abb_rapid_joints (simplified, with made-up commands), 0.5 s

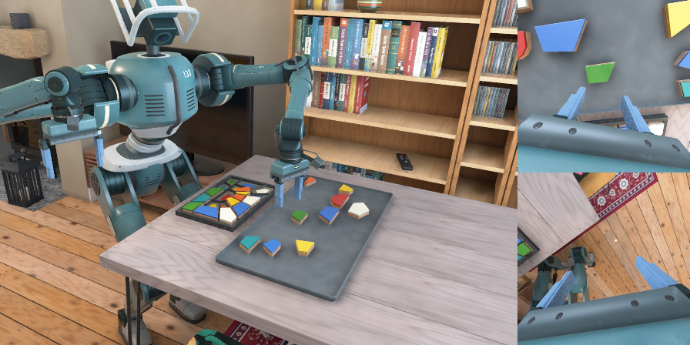R joints 122 96 -97 136 -74 109 -137, 260 -362 208, 0 0 -100, 0 -100 0, 110. L joints 103 24 -119 83 -75 68 53, 520 128 64, 1 0 -100, -1 -100 0, 63. Torso joints 261. Base. Camera 1280 -700 621, -67 63 -39, 67 74 2
T_ROB_R: MoveAbsJ [121.9,96.1,-97.2,136.0,-74.0,109.1,-137.1], v10, fine, tool0;
T_ROB_R: g_MoveTo 110.0;
T_ROB_L: MoveAbsJ [103.0,24.4,-119.0,83.5,-75.1,68.4,52.8], v10, fine, tool0;
T_ROB_L: g_MoveTo 63.3;
Set_torso [260.9];
Set_base [0.0,0.0,0.0];

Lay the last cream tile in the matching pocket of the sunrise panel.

T_ROB_R: MoveAbsJ [121.8,96.1,-97.3,136.1,-74.2,109.0,-137.1], v10, fine, tool0;
T_ROB_L: MoveAbsJ [95.4,28.6,-113.4,56.7,-74.2,75.2,-22.4], v400, fine, tool0;
T_ROB_L: g_MoveTo 62.6;
Set_torso [261.8];
Set_base [-0.2,0.2,0.0];
